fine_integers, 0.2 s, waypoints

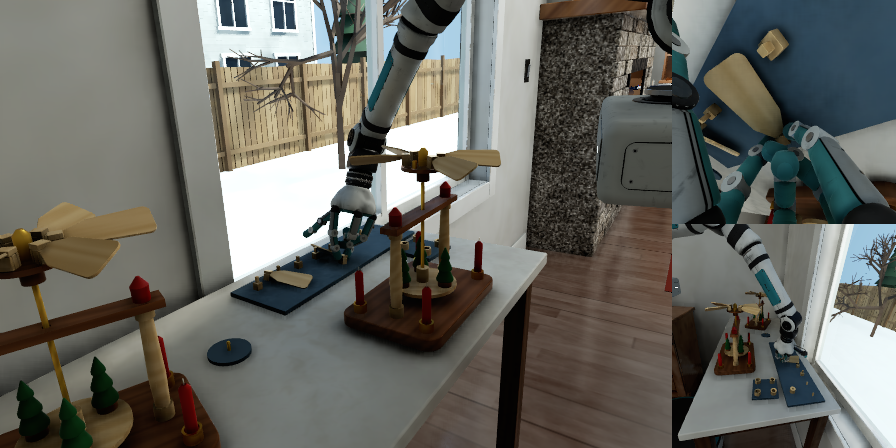R 634 -153 35, 9 36 -93, -97 24 0, 90, tips 0 -124 123, 10 -2 149, -8 -10 124, 13 -17 93, -15 -3 151. Base. Camera 178 709 423, 46 -83 -31, -88 -47 -5
63365,-15291,3509,-17396,22222,3410,8950,0,-12411,12343,1035,-226,14910,-801,-1043,12440,1283,-1662,9277,-1486,-330,15124,0,0,0

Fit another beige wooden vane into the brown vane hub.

63351,-15217,3877,-17402,22228,3426,8952,0,-12353,12312,-143,-151,14314,-812,-1049,12439,1281,-1655,9271,-392,-148,14648,14,1,2
